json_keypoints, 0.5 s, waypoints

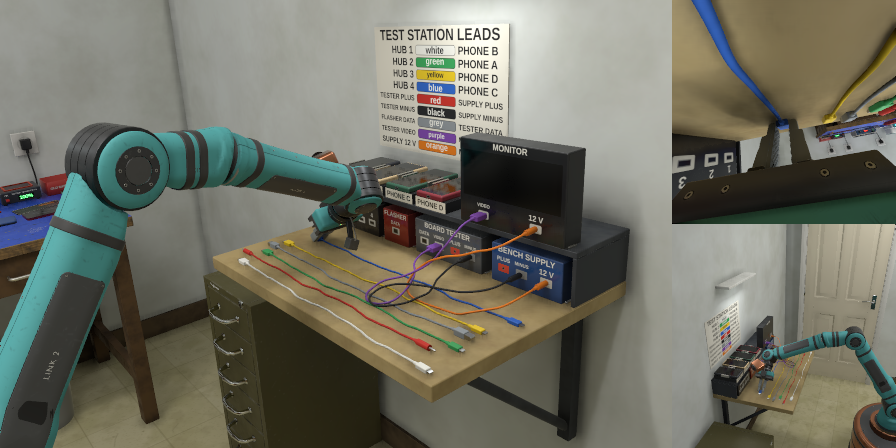R 922 269 16, 5 76 -64, -100 6 0, 15. Camera 67 -878 535, 59 74 -33, 77 -64 -7
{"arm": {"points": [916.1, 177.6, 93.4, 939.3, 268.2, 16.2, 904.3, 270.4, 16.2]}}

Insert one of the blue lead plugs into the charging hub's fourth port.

{"arm": {"points": [900.7, 176.0, 130.6, 930.9, 263.3, 53.3, 911.4, 267.8, 53.3]}}
